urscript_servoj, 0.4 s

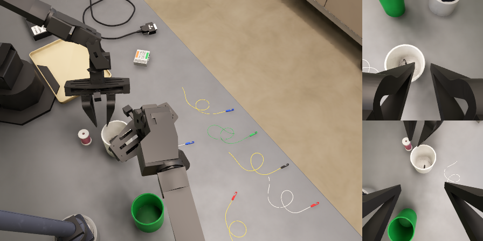R joints 70 27 65 12 68 149, 216 71 173, -7 40 -91, 99 15 0, 66. L joints 45 -10 131 39 58 85, 187 191 109, -30 -46 -84, -87 50 4, 23. Camera 57 -316 945, 30 41 -86, 82 -57 1
servoj([1.2182, 0.4735, 1.1273, 0.2174, 1.1804, 2.5925]) # right
rq_move(2) # right
servoj([0.7798, -0.1730, 2.2829, 0.6784, 1.0207, 1.4791]) # left
rq_move(165) # left

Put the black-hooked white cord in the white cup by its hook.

servoj([1.2181, 0.4704, 1.1340, 0.2175, 1.1808, 2.5914]) # right
servoj([0.6677, -0.2791, 2.1778, 0.4309, 1.2428, 1.5919]) # left
rq_move(21) # left
